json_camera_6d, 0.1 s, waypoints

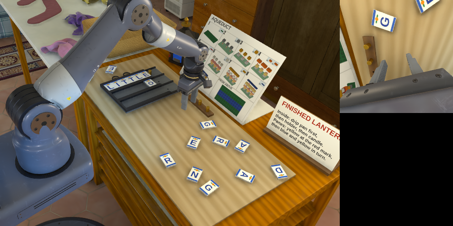R 72 -39 1316, -7 77 63, -61 47 -64, 51. Base. Camera 878, 6 -77 -64
{"arm": {"position": [0.072, -0.039, 1.316], "rotation": [0.789, 0.428, -0.440, -0.610, 0.465, -0.641], "gripper": 0.051}, "base": [0.000, 0.000, 0.000]}

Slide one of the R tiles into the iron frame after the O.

{"arm": {"position": [0.097, -0.024, 1.300], "rotation": [0.777, 0.434, -0.456, -0.626, 0.456, -0.633], "gripper": 0.051}, "base": [0.000, 0.000, 0.000]}
